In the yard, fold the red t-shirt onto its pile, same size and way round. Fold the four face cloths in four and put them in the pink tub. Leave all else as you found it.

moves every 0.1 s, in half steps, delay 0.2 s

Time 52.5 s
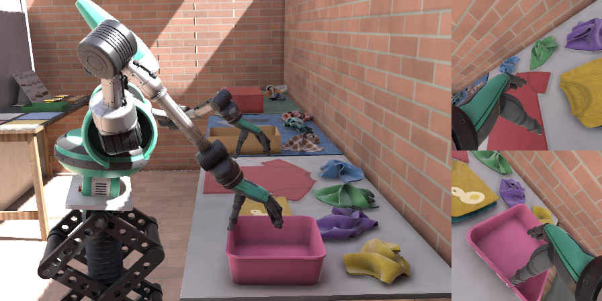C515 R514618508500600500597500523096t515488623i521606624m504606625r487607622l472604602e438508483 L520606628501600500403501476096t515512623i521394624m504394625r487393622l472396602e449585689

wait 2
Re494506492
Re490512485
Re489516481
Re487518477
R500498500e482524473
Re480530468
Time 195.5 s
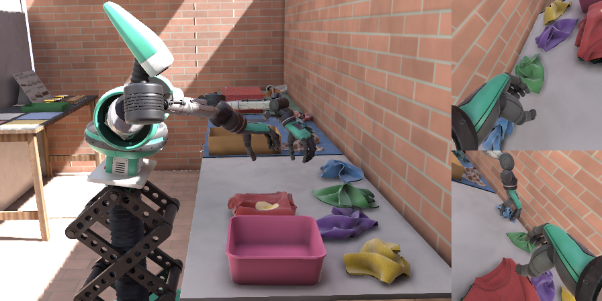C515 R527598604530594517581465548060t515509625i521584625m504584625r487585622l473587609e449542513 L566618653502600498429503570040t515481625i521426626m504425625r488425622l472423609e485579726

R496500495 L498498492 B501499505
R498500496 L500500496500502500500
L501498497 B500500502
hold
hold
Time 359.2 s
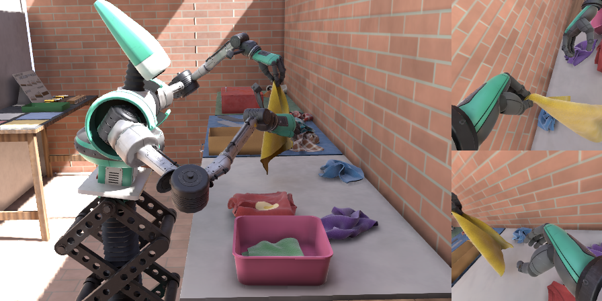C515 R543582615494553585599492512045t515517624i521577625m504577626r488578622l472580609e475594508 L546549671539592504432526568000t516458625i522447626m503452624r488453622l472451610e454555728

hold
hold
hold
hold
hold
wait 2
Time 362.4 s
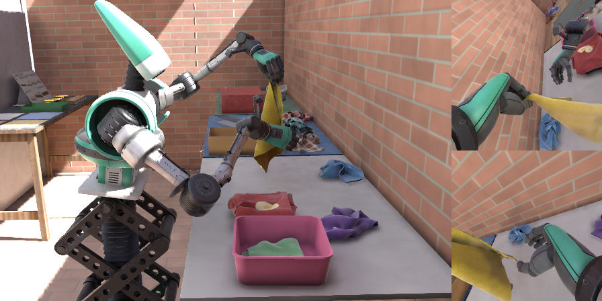C515 R548595638513544589598509482045t515517624i521577625m504577626r488578622l472580609e479608532 L543548674538592491460526588000t516458624i522447626m503452624r488453622l472451610e455557727

hold
hold
hold
hold
hold
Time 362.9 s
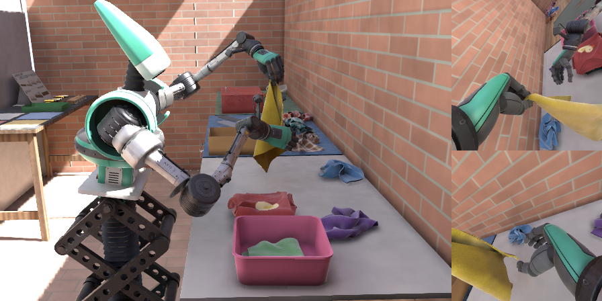C515 R547595638513544589598509481045t515517624i521577625m504577626r488578622l472580609e479608533 L543548674538592491460526588000t516458624i522447626m503452624r488453622l472451610e455557727

hold
hold
hold
hold
hold
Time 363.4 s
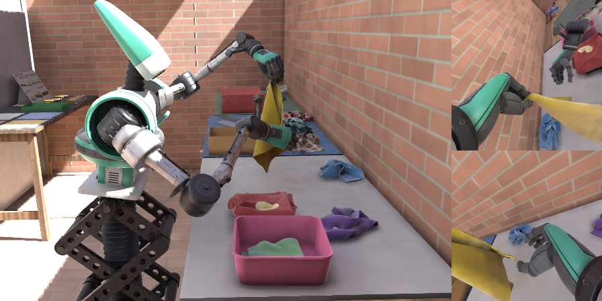C515 R547595638513544589598509481045t515517624i521577625m504577626r488578622l472580609e479608533 L543548674538592491460526588000t516458624i522447626m503452624r488453622l472451610e455557727

hold
hold
hold
hold
hold
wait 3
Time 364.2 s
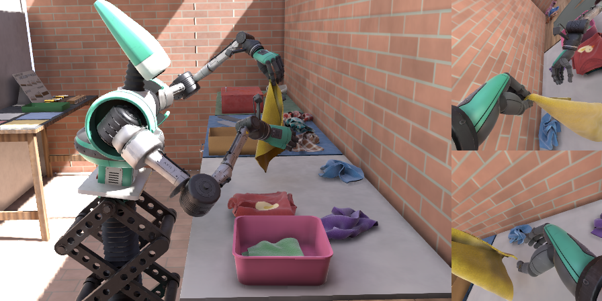C515 R547595638513544589598509481045t515517624i521577625m504577626r488578622l472580609e479608533 L543548674538592491460526588000t516458624i522447626m503452624r488453622l472451610e455557727

hold
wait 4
R502502508t500502500i500497500m500497500r500497500l500497500
R503506516t500505500i500495500m500494500r500495500l500495500
R503512525i500495500r500495500l500495500e506498517
R503514530t500504500i500496500m500496500r500496500l500496500
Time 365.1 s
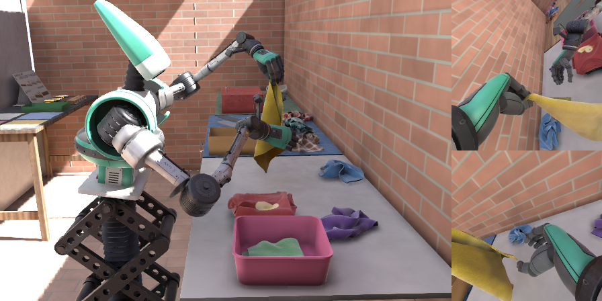C515 R548595639513544589598509481044t515517624i521576625m504577626r488577622l472579609e479608533 L543548674538592491460526588000t516458624i522447626m503452624r488453622l472451610e455557727

R505516533
R506516535t501509499i500494499m500497499
R506518535t499500500i500499500m500499500
R506516535t500499500i500501500
R506516535m500501500
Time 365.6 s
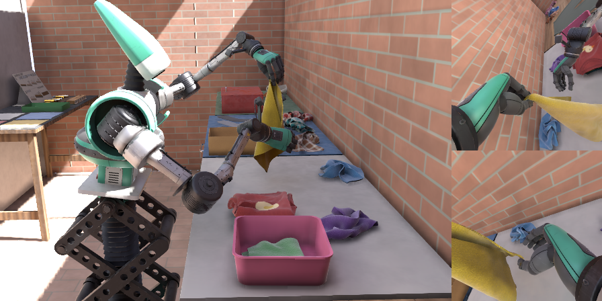C515 R549599647513544589598509482031t515524624i521569625m504570625r488571622l473573609e480608539 L543548674538592491460526588000t516458624i522447626m503452624r488453622l472451610e455557727

R504516536
R504516531
R504514527
R503510521
R501506515
